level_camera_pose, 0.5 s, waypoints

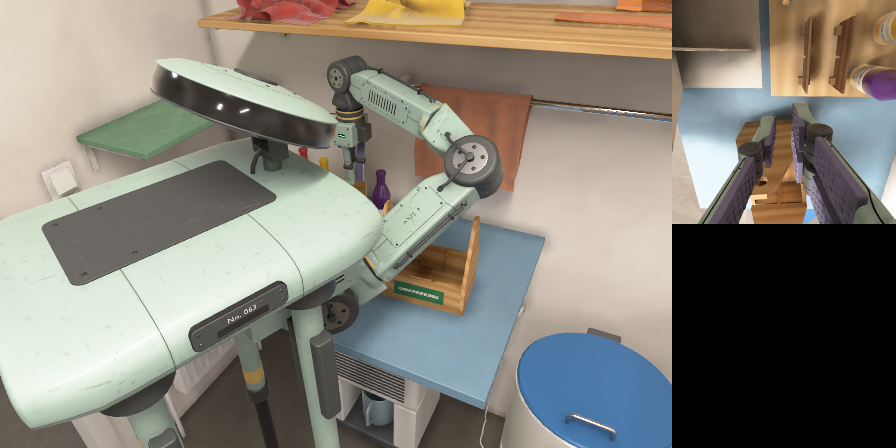R 6 559 1043, 0 100 -1, 51 1 86, 14. Base. Camera 817, -4 56 83, 100 6 0
R501640511500600499551501586014 B500500500

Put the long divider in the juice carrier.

R480649552500600500551500586014
